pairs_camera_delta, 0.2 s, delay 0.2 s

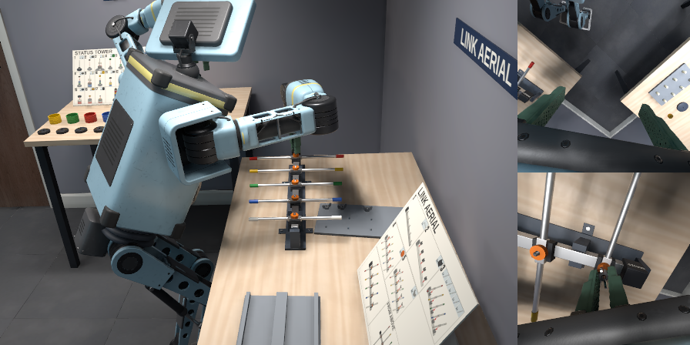R 130 -83 1788, 8 89 46, -44 -38 81, 14. L -216 -406 1893, 7 89 46, -43 -39 81, 110. Base. Camera 1628, -7 -89 -46

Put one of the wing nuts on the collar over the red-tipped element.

R: position x=+1 y=+6 z=+3 rotation rx=+0.5 ry=+6.1 rz=+3.1 grip=-13 | L: position x=+0 y=+0 z=+0 | base forward=+0 left=+0 turn_left=+0.0
